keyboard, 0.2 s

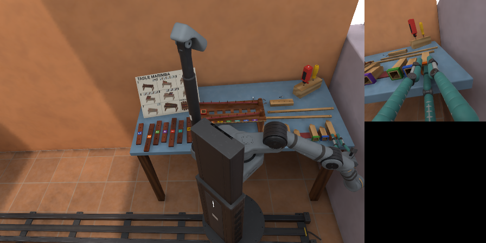R 708 1290 956, 7 0 100, 86 -50 -6, 18. Base. Camera 1329, -11 73 68, 99 15 0

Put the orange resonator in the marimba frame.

> x18
